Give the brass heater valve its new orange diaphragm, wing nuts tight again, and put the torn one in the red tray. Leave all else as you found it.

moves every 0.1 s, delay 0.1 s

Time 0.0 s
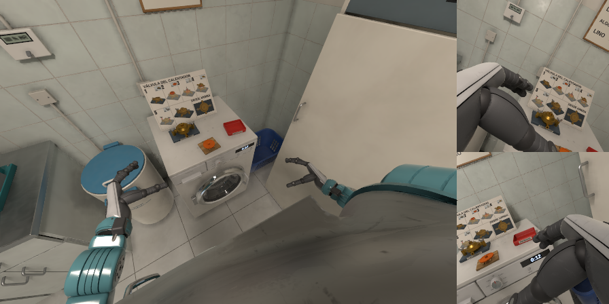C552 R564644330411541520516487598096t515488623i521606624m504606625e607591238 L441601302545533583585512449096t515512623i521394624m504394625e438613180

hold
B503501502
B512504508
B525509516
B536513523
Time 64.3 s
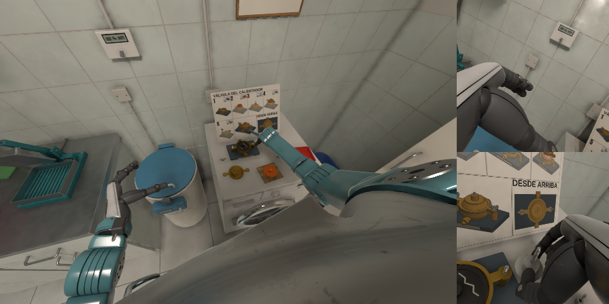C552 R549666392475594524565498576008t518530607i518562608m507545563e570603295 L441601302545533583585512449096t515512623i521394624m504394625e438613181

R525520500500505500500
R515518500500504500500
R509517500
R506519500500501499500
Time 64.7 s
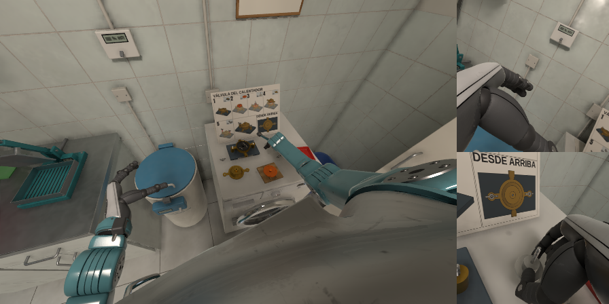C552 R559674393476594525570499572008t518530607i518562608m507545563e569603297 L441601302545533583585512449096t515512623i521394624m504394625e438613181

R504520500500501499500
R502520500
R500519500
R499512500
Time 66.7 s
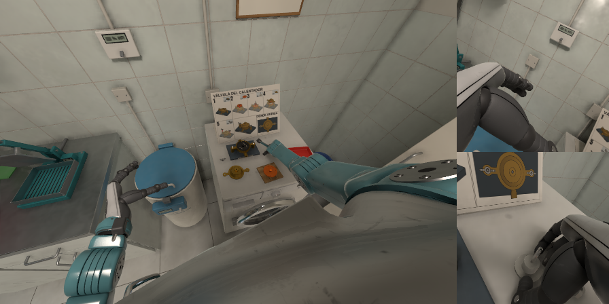C552 R560685393477594525571498571024t516520607i517574608m507544573e561600302 L441601302545533583585512449096t515512623i521394624m504394625e438613180

hold
hold
R501485500t500502500
R500470500t500503499i500497499
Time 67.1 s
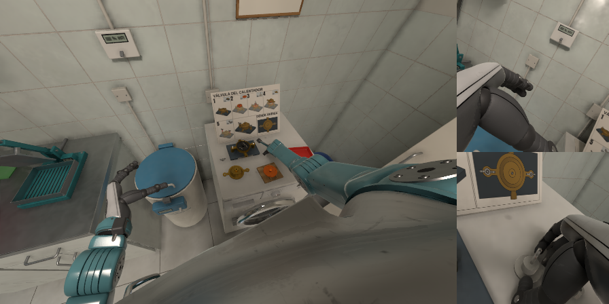C552 R560684393477594525571498571024t516520607i517574608m507544574e562600302 L441601302545533583585512449096t515512623i521394624m504394625e438613180

R495464498500499500500t500501500i500498500e527505484
R488465498500497501500i500499500
R476472496500494501500t500503500i500498500m500500499
R465479495500492500500t500501500i500499500m500500501
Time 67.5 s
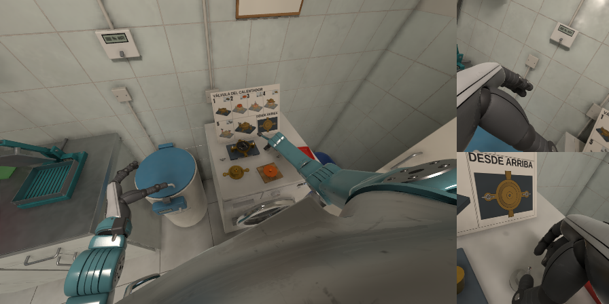C552 R558670392476594525569498572021t516521606i517572607m507544574e572603295 L441601302545533583585512449096t515512623i521394624m504394625e438613181

R455486492500490500500t500502499i500497499m499500500
R449489492500488500500t501501500i500499500m500500501
R449494492500488500500i500499500
R454497493500489500500i500500501
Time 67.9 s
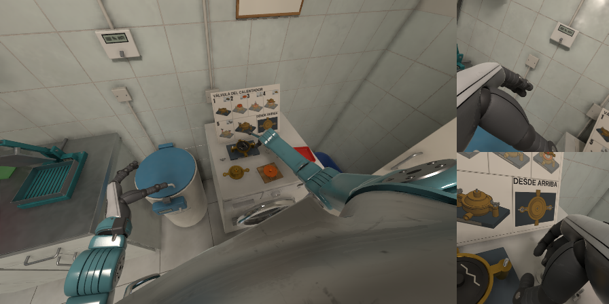C552 R537663389473594521556498583018t517524606i517569607m506544574e568605293 L441601302545533583585512449096t515512623i521394624m504394625e438613181

R469506495500492501500
R485513497
R495510499
R499504500500500500500
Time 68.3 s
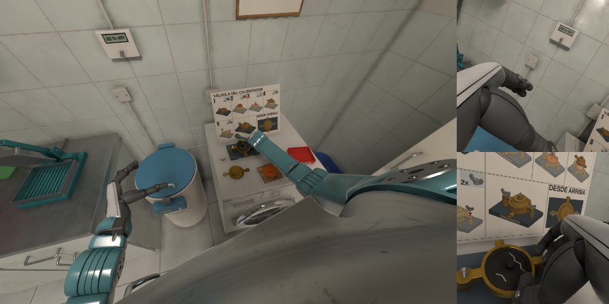C552 R526665387470594518549498587018t517524606i517569608m507544574e564606294 L441601302545533583585512449096t515512623i521394624m504394625e438613181

hold
hold
R495504506
R490509512
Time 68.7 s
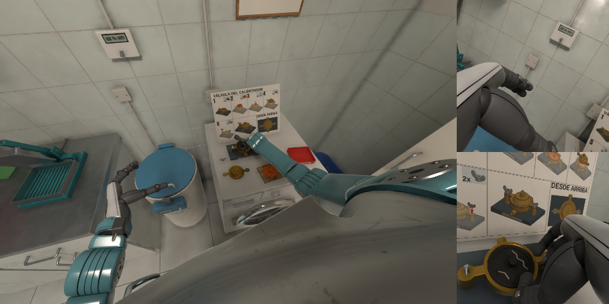C552 R525666387470594518549498587018t517524606i517569608m507544574e562606295 L441601302545533583585512449096t515512623i521394624m504394625e438613181

R489511512
R492511509
R496512505
R498511502
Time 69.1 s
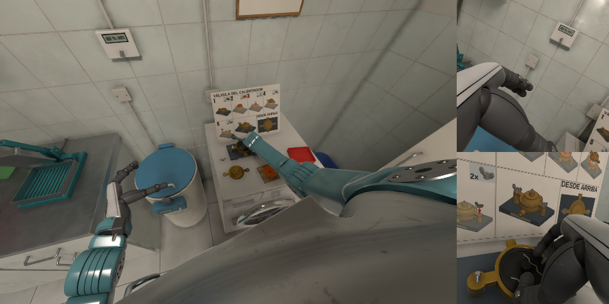C552 R521670391470594518549498587018t517524606i517569608m507544574e556604298 L441601302545533583585512449096t515512623i521394624m504394625e438613180

R500507500
hold
hold
R500500500
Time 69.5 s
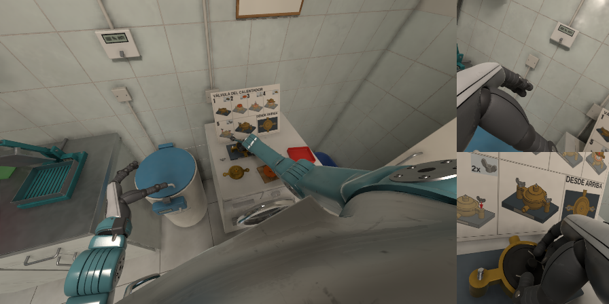C552 R521673391470594518549498587018t517524606i517569608m507544574e553603299 L441601302545533583585512449096t515512623i521394624m504394625e438613181

Rt500503500i500497500
Rt500505500i500495500
Ri500495500
Rt500503500i501495500
Rt500502500i501495500
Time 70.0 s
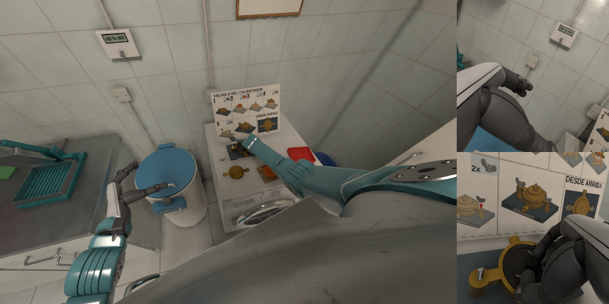C552 R521674391470594518549498587010t517529606i518564608m507544574e553603300 L441601302545533583585512449096t515512623i521394624m504394625e438613181

Rt500502500i501495500
Rt500502500i500495500
Rt500503500i500499500
Rt500504500
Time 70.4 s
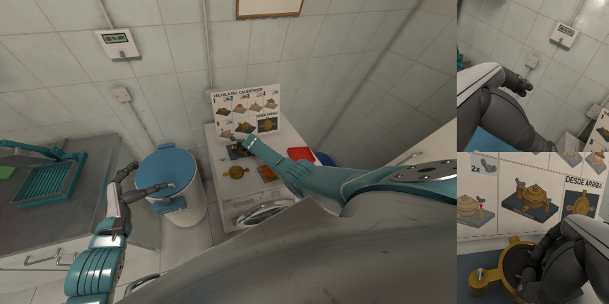C552 R521673392470594518549498587006t517531607i518560608m507544574e553603299 L441601302545533583585512449096t515512623i521394624m504394625e438613180

Rt500504500i500501499
Rt500504500
Rt500499499i500498499
Rt501501498i501495498m500500498
Rt501503497i501493497m500500497
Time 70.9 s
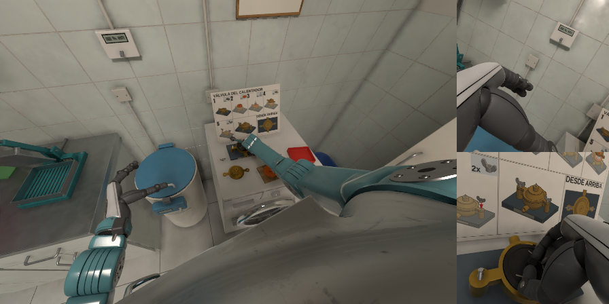C552 R521674391470594518549498587003t517534606i518561608m507544574e553603299 L441601302545533583585512449096t515512623i521394624m504394625e438613180

Rm500500497
Rt500504498m500500497
Rm500500497
Rm500500497
Rm500500497
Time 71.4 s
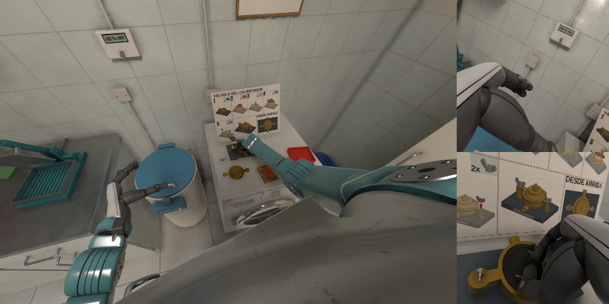C552 R521674392470594518549498587002t518534605i518559607m507544569e553603299 L441601302545533583585512449096t515512623i521394624m504394625e438613180

R500498500i501494498m500500497
R500490500
R501482499m500500497
R504479499e516500498
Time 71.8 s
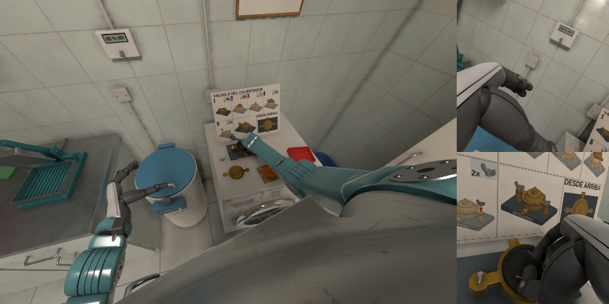C552 R521670391470594519549498587002t517534606i518559608m507544566e555604298 L441601302545533583585512449096t515512623i521394624m504394625e438613180

R508482499
R513485498500502500500m500501498
R518489496499503500500
R530494495499505500500
